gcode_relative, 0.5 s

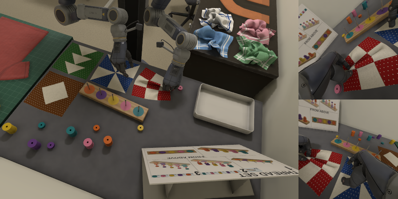R 390 9 52, 14 38 -91, 94 -34 0, 30, tips 15 15 124, 15 78 125, 6 43 74, -10 40 66, -21 40 59. L 455 187 15, -1 -2 -100, -94 34 1, 0, tips 16 -39 123, 17 -53 124, 7 -45 63, -10 -43 56, -22 -42 51. Base. Camera 932 43 740, -49 8 -87, 0 100 9

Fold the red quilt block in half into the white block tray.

T1 G91 G1 X0.0 Y0.0 Z0.0 A0.0 B0.0 C0.0 S30.7
T2 G91 G1 X0.6 Y0.2 Z11.0 A-12.0 B4.0 C-0.4 S0.0
T2 M100 (thumb) 0.1 -1.1 -0.6
T2 M100 (index) 0.0 1.0 -0.6
